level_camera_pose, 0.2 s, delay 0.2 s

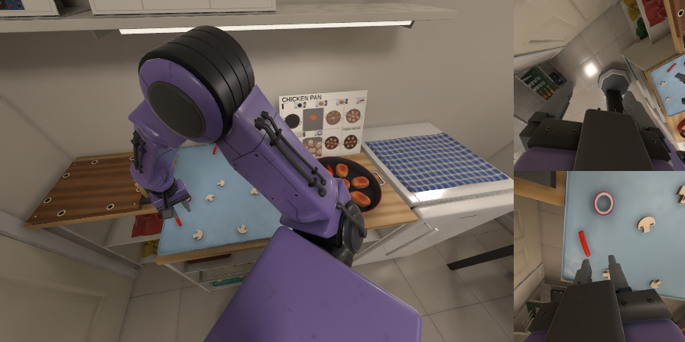R -260 533 288, 1 100 0, 83 -1 56, 34. L -545 206 -80, 0 100 0, 58 0 81, 94. Base. Head -54 49. Camera 612, 0 75 66, 100 0 0
R435633322501600500583499556034 L364552230500600500558500581094 B500500500 E500500

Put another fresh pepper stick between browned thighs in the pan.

R428641319500600500579499562034
